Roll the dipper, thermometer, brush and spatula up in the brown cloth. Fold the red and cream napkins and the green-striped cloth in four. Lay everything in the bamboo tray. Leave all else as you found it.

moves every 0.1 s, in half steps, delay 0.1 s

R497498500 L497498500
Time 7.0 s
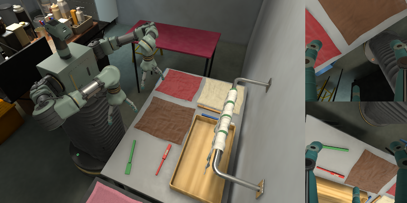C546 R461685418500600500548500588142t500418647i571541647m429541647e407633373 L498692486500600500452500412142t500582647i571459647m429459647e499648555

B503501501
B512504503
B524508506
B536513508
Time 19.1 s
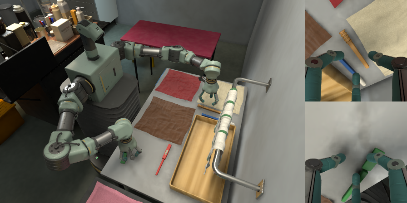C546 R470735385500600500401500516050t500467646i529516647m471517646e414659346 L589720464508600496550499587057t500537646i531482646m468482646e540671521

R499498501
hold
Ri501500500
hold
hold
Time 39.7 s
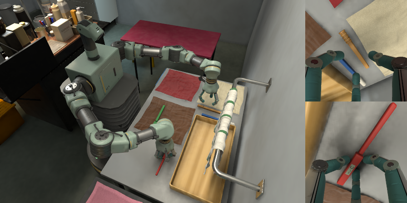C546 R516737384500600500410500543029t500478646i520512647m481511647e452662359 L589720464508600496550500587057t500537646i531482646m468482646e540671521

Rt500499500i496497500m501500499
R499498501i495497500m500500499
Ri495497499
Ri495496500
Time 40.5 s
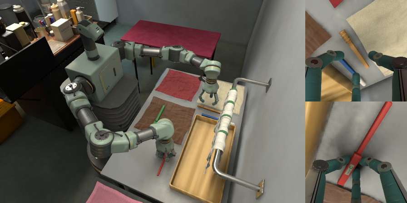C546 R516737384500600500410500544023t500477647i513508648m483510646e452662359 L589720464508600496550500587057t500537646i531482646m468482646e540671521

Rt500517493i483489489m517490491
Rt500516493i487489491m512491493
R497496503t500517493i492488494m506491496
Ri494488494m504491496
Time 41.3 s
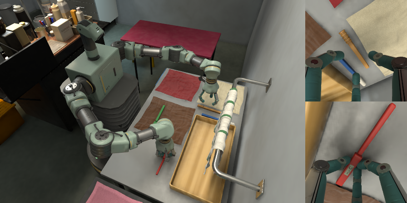C546 R516737384500600500410500543011t500479647i505507644m493507643e452662359 L589720464508600496550500587057t500537646i531482646m468482646e540671521

hold
R499486501i497486494m502489496
R499474504
R499458507
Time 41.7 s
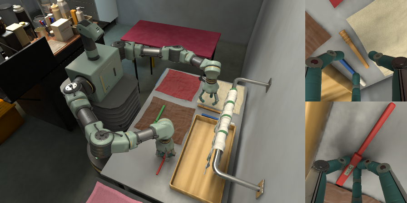C546 R516737384500600500410500544011t500478647i506507644m493507643e452662359 L589720464508600496550499587057t500537646i531482646m468482646e540671521

R497450511t500517491i498485495m501490497
R496452521
R495458531
R496468548t500518491i499486495m500490497
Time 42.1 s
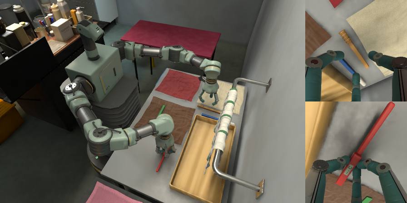C546 R516730386500600500410500544011t500477646i506506644m492506643e452658359 L589720464508600496550499587057t500537646i531482646m468482646e540671521

R497472564500498500500
R499478579m499489498
R500480591
R500484599
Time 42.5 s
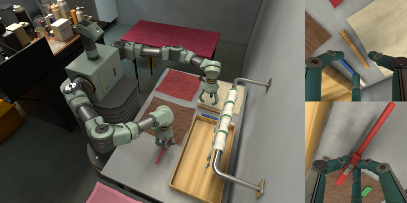C546 R516726396500600500410500543011t500477646i506506643m492506643e454655361 L589720464508600496550499587057t500537646i531482646m468482646e540671521

R498486603
R497490605
R497492602
R497496599
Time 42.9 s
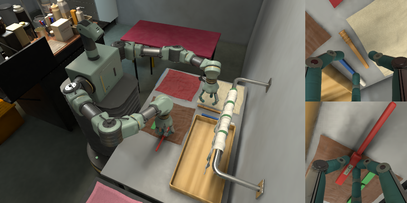C546 R516724412500600500410500543011t500477646i506506643m492506643e461654367 L589720464508600496550500587057t500537646i531482646m468482646e540671521

R500496596t500519491i500487496
R500498596
R500500596
R498504598501498499500
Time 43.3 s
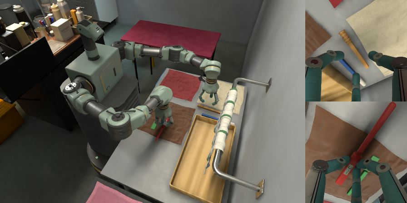C546 R516724427500600500410500543011t500477646i506506643m492506643e469655374 L589720464508600496550500587057t500537646i531482646m468482646e540671521

R498506598
R498508595
R498510589
R501512578
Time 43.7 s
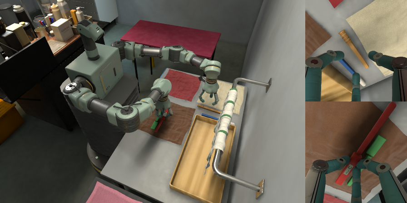C546 R516725443500600500409500542011t500477646i506506643m492506643e477656383 L589720464508600496550500587057t500537646i531482646m468482646e540671521

R500516566
R501524551
R501534537
R499538524
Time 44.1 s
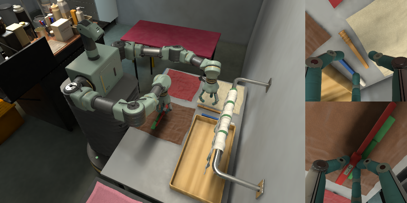C546 R517728453500600500409500542011t500477646i506506643m492506643e483658392 L589720464508600496550500587057t500537646i531482646m468482646e540671521

R499534513
R499522507
R497510503
hold
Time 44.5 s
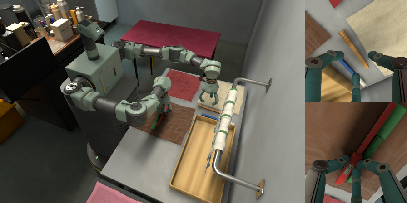C546 R517734456500600500409500542011t500477646i506506643m492506643e485663394 L589720464508600496550500587057t500537646i531482646m468482646e540671521

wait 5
R497498497
hold
hold
hold
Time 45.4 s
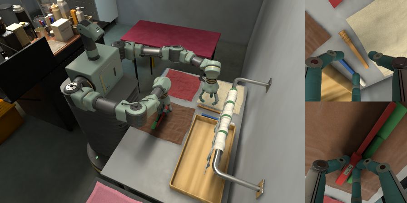C546 R517734456500600500409500542011t500477646i506506643m492506643e485663394 L589720464508600496550500587057t500537646i531482646m468482646e540671521

hold
R494498500500496500500
R492500500500494500500
hold
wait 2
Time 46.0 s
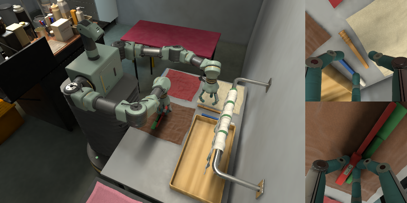C546 R516734456500600500408500540011t500477646i506506643m492506643e484663394 L589720464508600496550500587057t500537646i531482646m468482646e540671521

hold
Rt500510496i499496499m500496499
Rt500499500i499500500m501500500
Rt500498500i501501500m499501500
Rt500497500i503501500m497501500
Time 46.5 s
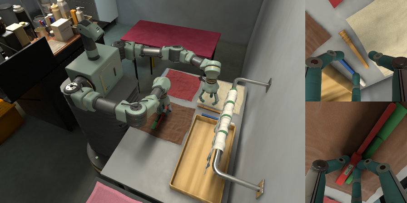C546 R516735456500600500408500540013t500476647i506507644m492507644e484663394 L589720464508600496550500587057t500537646i531482646m468482646e540671521

Rt500497500i504501500m496501500
Rt500496500i511505501m490504501
Ri512505502m490505502
Rt500501500i511505502m491505502
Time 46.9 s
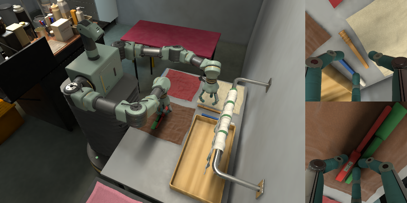C546 R516734456500600500408500540024t500472647i512509644m486509644e484663394 L589720464508600496550500587057t500537646i531482646m468482646e540671521

Rt500503500i508503502m494503502
Ri507502502
Ri506502502m497501502
Ri506502502m497501501
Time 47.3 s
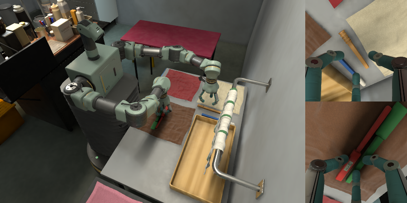C546 R516734456500600500408500540033t500474647i520512646m480512646e484663394 L589720464508600496550500587057t500537646i531482646m468482646e540671521

Rm497501501
Ri505502502m497501501
Rm497501501
hold
Ri503501501
hold
Rt500499500
R497490497i503502501m498501500
R496478496t500498500i504502501m497502500 L496498499
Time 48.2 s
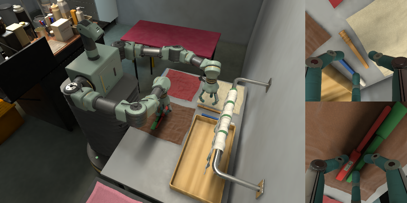C546 R516734456500600500408500540037t500474647i523513647m477513647e484663394 L589720464508600496550500587057t500537646i531482646m468482646e540671521

R494460494 Lt500496499i495503499m505503499
R493448490t500498500i501501500m499501500 L494500497500498500500t500498500i499500500m501501500
R488444483t500499500i499500499 L494504497t500495499i494503499m506503499
R484450476t500499500 L494506494t500499501i500500501m500500501
